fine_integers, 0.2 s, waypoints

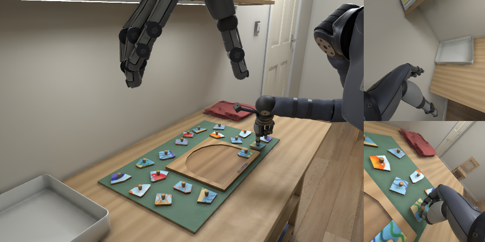R 119 -545 38, 0 0 -100, -41 -91 0, 1, tips 15 34 124, 16 58 126, 6 44 72, -9 40 64, -21 39 58. L 507 138 483, 0 0 -100, -100 0 0, 96, tips 15 12 123, 21 -106 124, 4 -106 125, -13 -107 122, -28 -104 102. Base. Camera 549 436 543, -10 -92 -37, -99 12 -1
11915,-54518,3783,30702,-6639,-56,142,1523,3430,12414,1577,5794,12559,639,4351,7189,-944,4017,6387,-2118,3885,5755,50721,13761,48284,22213,-22209,-14,9600,1512,1202,12308,2105,-10568,12422,400,-10623,12529,-1251,-10687,12155,-2812,-10440,10220,0,0,0

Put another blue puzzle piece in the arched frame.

12185,-54206,5472,30813,-6102,-57,55,1499,4216,12294,1660,5069,12419,639,4351,6889,-944,4017,6087,-2018,3985,5455,50717,13768,48297,22213,-22210,-8,9600,1511,1202,12308,2105,-10568,12422,400,-10623,12529,-1251,-10687,12155,-2812,-10440,10220,22,-1,1
